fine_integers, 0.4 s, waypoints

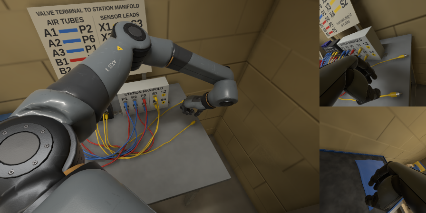R 348 -452 316, -1 1 -100, 3 -100 -1, 23, tips 17 27 123, 25 66 124, 6 66 125, -13 40 67. L 572 184 105, 9 0 -100, 8 -100 1, 23, tips 17 -27 124, 25 -66 124, 6 -66 125, -13 -40 66. Base. Head 35 48. Camera 115 45 651, 55 38 -74, 57 -82 0
34788,-45178,31625,-31350,-404,116,2250,1684,2693,12328,2523,6579,12436,560,6607,12455,-1311,4027,6653,57241,18441,10471,31296,1243,1378,2282,1675,-2698,12360,2529,-6648,12445,560,-6611,12465,-1311,-4026,6647,0,0,0,6118,8388

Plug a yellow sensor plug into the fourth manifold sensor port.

34788,-45158,31609,-31347,-404,117,2235,1650,2701,12354,2532,6573,12438,560,6673,12429,-1348,4024,6664,58840,15836,4453,30891,-3651,1352,2300,1667,-2710,12360,2577,-6715,12490,560,-6654,12413,-1330,-4024,6658,0,1,0,6104,8388
